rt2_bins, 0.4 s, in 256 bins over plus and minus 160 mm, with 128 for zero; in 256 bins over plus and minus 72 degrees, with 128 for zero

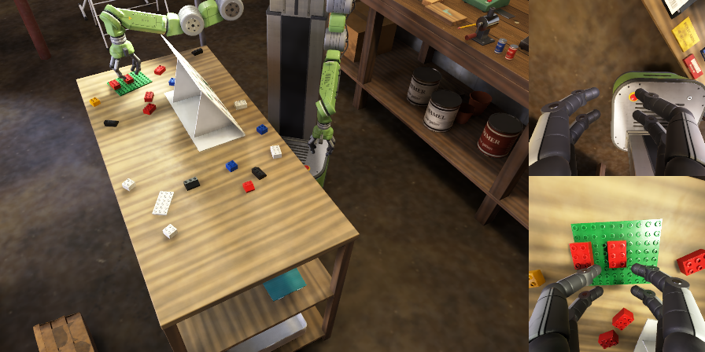R 351 -655 865, 0 -2 -100, -82 58 -1, 41, tips 18 -29 146, 18 28 146, -18 29 146, -18 -29 146. L 249 206 504, 0 0 -100, 0 -100 0, 49, tips 18 33 146, 18 -33 146, -18 -33 146, -18 33 146. Base. Camera 1704 337 1865, -66 -19 -73, -26 97 -2

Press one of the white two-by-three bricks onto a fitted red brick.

0 178 194 165 128 128 122 166 128 127 128 128 128 129 128 128 128 128 128 128 128 128 128 128 128 128 154 128 128 128 128 128 128 128 128 128 128 128 128 128 128 128
